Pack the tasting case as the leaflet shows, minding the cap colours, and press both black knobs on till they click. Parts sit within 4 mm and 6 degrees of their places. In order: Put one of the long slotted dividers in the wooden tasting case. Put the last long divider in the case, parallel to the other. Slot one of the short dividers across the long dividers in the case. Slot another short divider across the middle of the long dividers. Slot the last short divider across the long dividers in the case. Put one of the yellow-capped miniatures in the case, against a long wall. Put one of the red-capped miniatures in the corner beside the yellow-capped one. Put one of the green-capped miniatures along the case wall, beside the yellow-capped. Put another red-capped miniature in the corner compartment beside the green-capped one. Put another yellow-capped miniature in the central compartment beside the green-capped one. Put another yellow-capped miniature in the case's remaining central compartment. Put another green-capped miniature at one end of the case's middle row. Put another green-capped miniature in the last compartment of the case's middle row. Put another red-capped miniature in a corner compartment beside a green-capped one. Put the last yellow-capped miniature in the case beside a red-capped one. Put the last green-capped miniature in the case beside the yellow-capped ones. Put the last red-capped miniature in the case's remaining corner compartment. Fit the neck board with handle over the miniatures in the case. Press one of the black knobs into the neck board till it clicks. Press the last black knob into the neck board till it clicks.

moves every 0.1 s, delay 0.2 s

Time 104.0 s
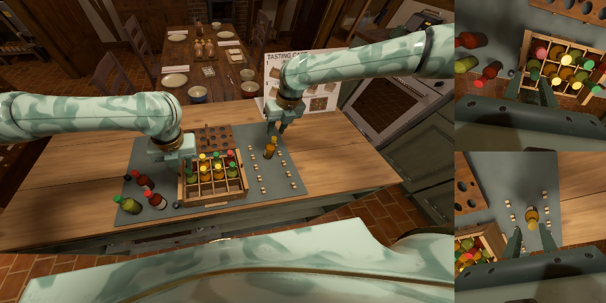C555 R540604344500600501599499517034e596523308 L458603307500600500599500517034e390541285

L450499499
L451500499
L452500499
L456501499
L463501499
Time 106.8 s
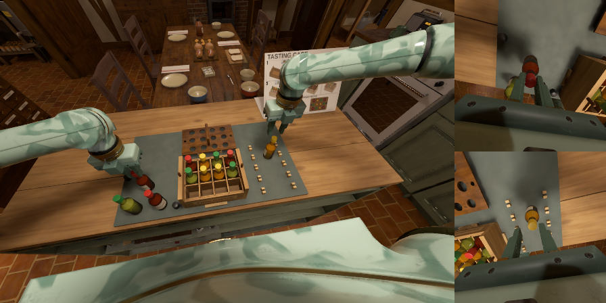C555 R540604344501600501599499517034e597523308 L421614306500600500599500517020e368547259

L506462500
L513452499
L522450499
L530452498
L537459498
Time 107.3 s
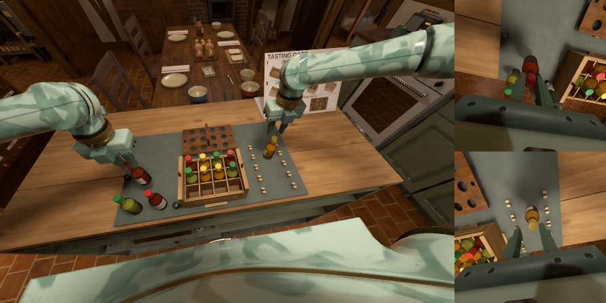C555 R540604344501600501599499517034e597523308 L426594306500600500599500517020e369537262

L543465497
L548472497
L552478497
L553486496e538485532
L554492496e543488531
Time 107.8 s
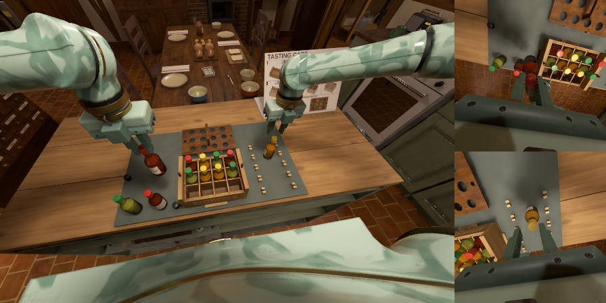C555 R540604344501600501599499517034e596523308 L450577304500600500599500517020e383522278

L555496496e546491529
L556498496e549492526
L557501495e550496523
L556503496
L552513496
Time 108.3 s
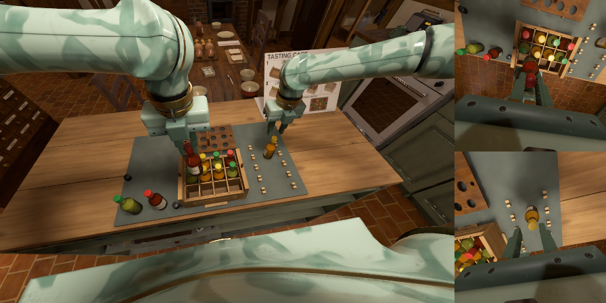C555 R540604344501600501599499517034e596523308 L479575302499600499599501517020e408517293

L547523496
L537533497
L524536498e523528508
L512529499e509525505
L504520499e503518503
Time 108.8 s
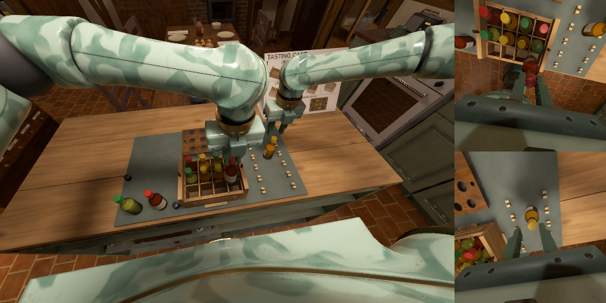C555 R540604344501600501599499517034e596523308 L501589301499600499599501517020e430525299

L501510499e500508501
hold
hold
hold
hold
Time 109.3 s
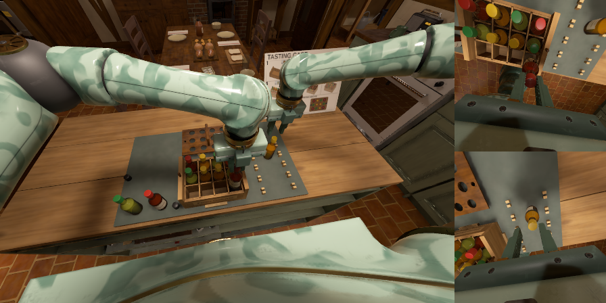C555 R540604344501600501599499517034e596523308 L502594301500600500599500517020e431529300

hold
R502505499 L500501500
R504512499499501501500 L500503500
R503518499 L500506499500500501500
R501519499 L500509499
R501515499 L500515499
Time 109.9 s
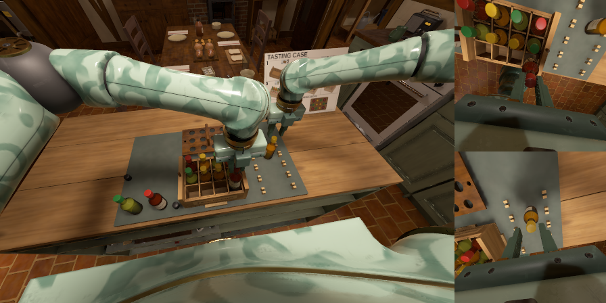C555 R541609344500600500599500516034e597526308 L502596301500600500599501517020e431530300

R500509500500500500466 L500521499
L500525500
R500501499 L500526500
R500500499 L500522499
L500516499e499517499
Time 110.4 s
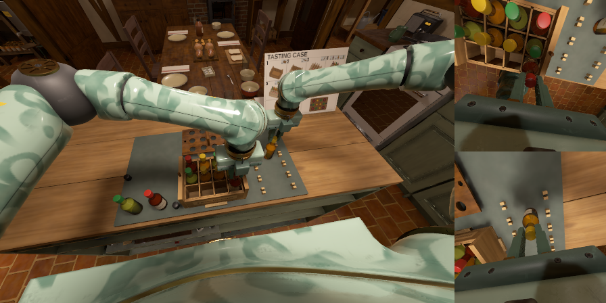C555 R541614344500600500599500516020e596528309 L502608301499600500599501517020e432538301

L500508499e498511499
Le499503500
hold
hold
L500499500
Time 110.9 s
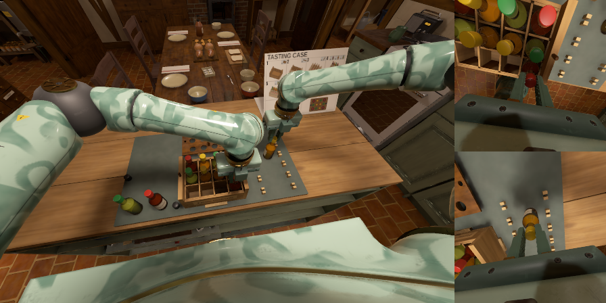C555 R541614344500600500599500516020e596528309 L502612301499600500599501517020e432543301

hold
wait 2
R500490499 L500499499500500500514
R499478499 L500500499
R496462497
R492451493 L500498499
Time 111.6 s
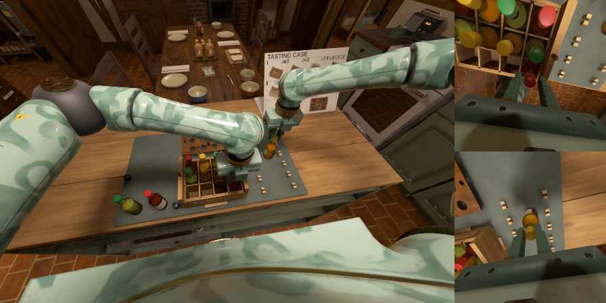C555 R541610344500600500599500516020e597526308 L502612301499600499599501517034e432543300

R487449488 L499489499
R481452483500500499500 L498481499
R475457478 L492479499
R470463475 L482481497
R466471471 L466488493
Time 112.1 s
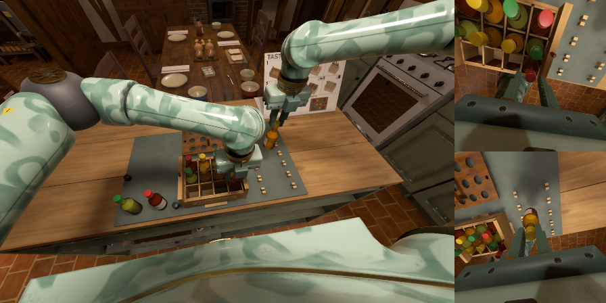C555 R533585337500600500599500516020e595511305 L501606301499600500599501517034e430537301

R462478467 L453495491e454497492
R460487465 L447500490e447502487
R458494464500499500500 L445500490e446501482
R458497463 L445500490
R459499464500500500500 L446501490
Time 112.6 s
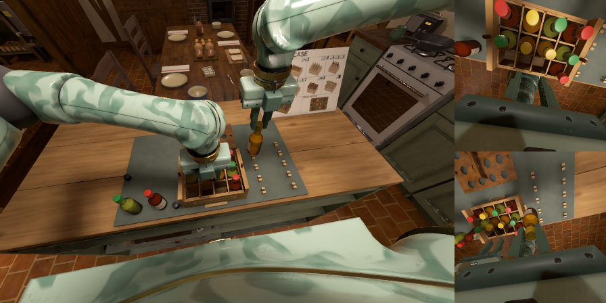C555 R513575320500600501599499517020e580500306 L477602296500600500599500517034e406535295

R460499465 L446500490500500500500
R462501467 L444500490
R472510475 L444501489
R483522485 L445501489e456506450
R493533493 L447501490
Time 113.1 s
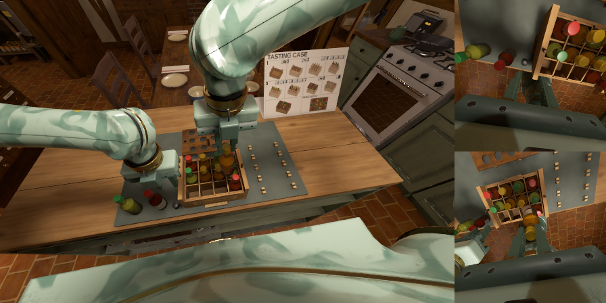C555 R493577303501600502599499517020e559494308 L448603291501600501599499517034e379536275

R498538498 L447502491
R500532499 L449503491
R500519499 L455503491
R501508499 L467503493
L479503495
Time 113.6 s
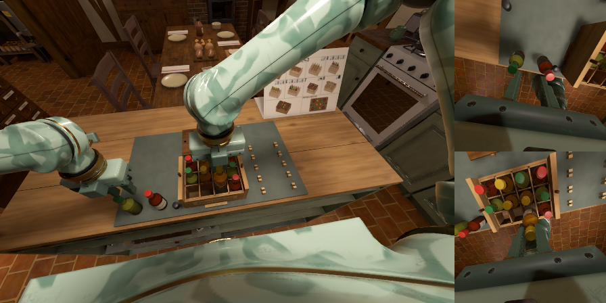C555 R491593301500600501599499517020e552503312 L421604286501600501599499517034e362538246

R501500500 L490502498
hold
hold
hold
R499501500 L501506499
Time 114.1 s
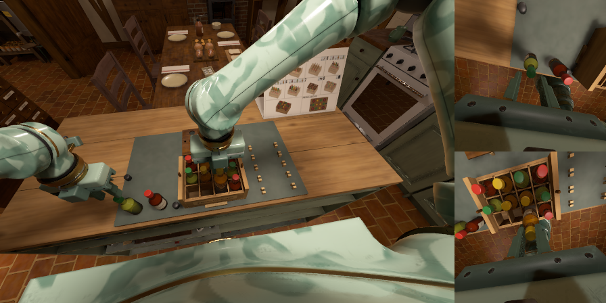C555 R491594301500600501599499517020e552503313 L415605285500600500599499517034e360539240

R499503500499500500500 L502513499
R499505500 L501518499
R500508500 L501519500
R500514499 L501514500
R500521499 L501509499500500500466
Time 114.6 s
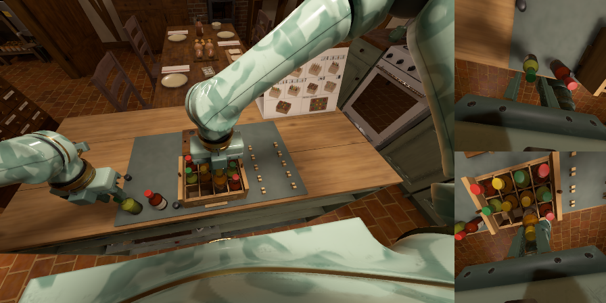C555 R490597301500600500599500517020e551505313 L416612285500600500599500517034e361542241

R500525500 L500504499
R500527500
R500522499500500501500
R500515499
R501507499
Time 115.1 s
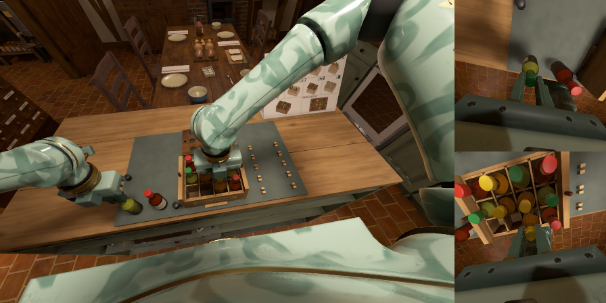C555 R490610302500600501599500517020e547513316 L416614285500600500599500517020e361542241

hold
R500499500
hold
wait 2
R500500499500500500514 L500491500
L500479500
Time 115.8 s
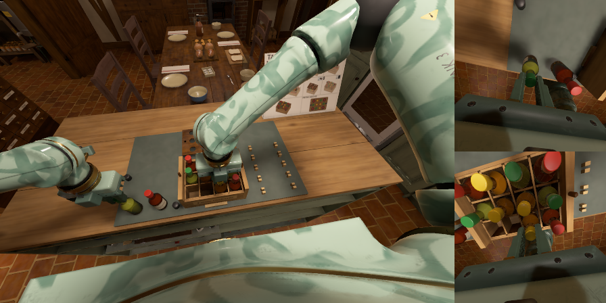C555 R490612302500600501599500517020e547515317 L416614285500600500599500517020e361542242

L503462500
R501498500 L506450501
R501490500 L510445503
R501481502 L516447504
R506473510 L524450505
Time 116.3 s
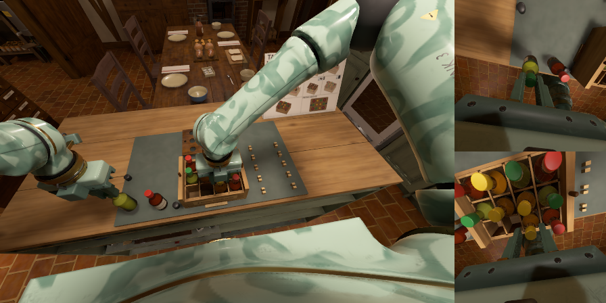C555 R490611302500600501599500517034e548514317 L417597285500600500599500517020e361535242

R513471521 L532456506
R519476533 L542471508
R524483541500500499493 L550487509
R526489545 L554496510
R527492546501500500500 L555500510
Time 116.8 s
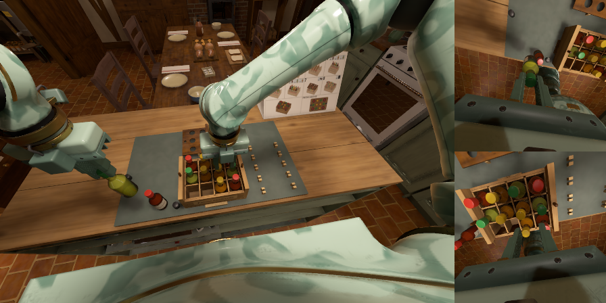C555 R498597315500600500599500517027e561508315 L437576289500600500599500517020e370521261

R526495545 L555504510
R526497545 L555508509
R526500546 L552515509
R527501546 L548522509
R527501547 L540529507
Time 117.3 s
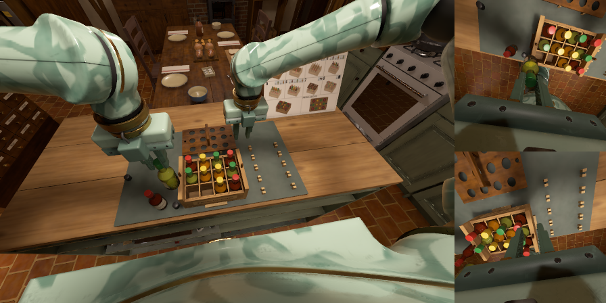C555 R511595337500600500599500517027e575513314 L463578294499600500599501517020e395517285

R526501545 L529533504
R523502542502500499500 L516528502
R520503537 L505519500
R515503527 L501509499
R509503516501500500500
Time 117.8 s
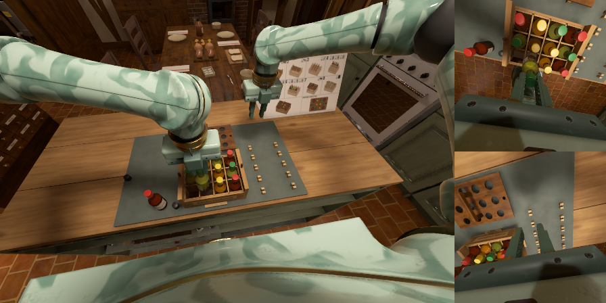C555 R525596361500600500599500517027e577521316 L478593297500600500599500517020e408526294

R503502507
hold
hold
hold
hold
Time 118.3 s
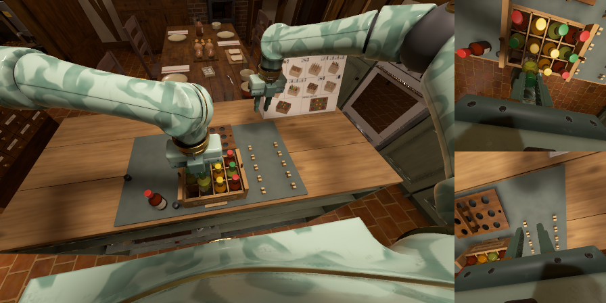C555 R529597367500600501599499517027e577523316 L479594297500600500599500517020e408526294

hold
L500501500e501506501
Re500498500 L500503500e500505501
L500506500e502506501
R500498500 L501508500500500501500
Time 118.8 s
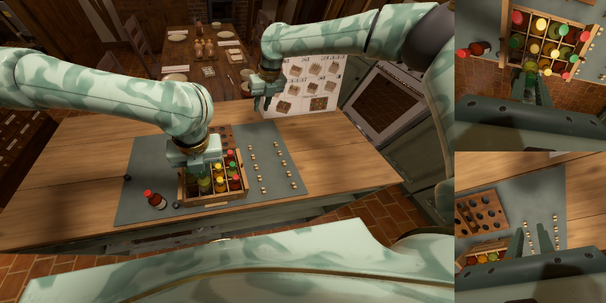C555 R529597367500600501599499517027e577523316 L479595297500600500599500517020e408528294

L500515499
L500520499500500500500
L500526499
L500527499
L500522499
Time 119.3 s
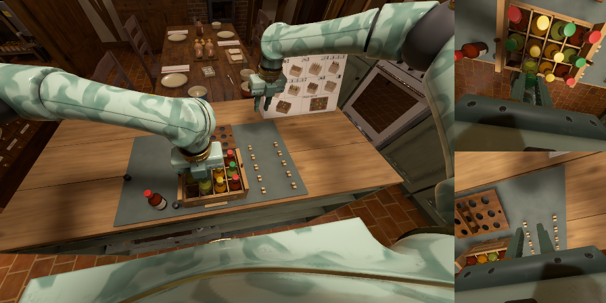C555 R529596367500600501599499517027e577522316 L479604297499600499599501517020e409534296

L500515499
L500508499
hold
hold
hold
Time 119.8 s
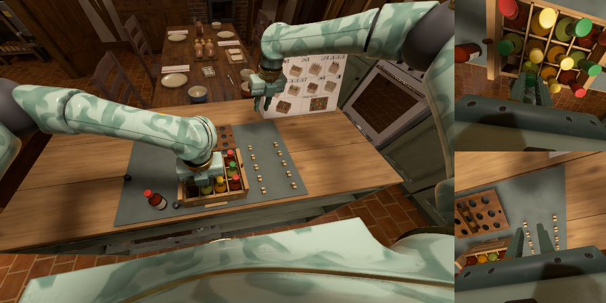C555 R529596367500600501599499517027e577522316 L479611297499600500599501517020e409539296

L500499500
hold
hold
hold
R490497499 L500499499500500500514
R479495498 L500500499
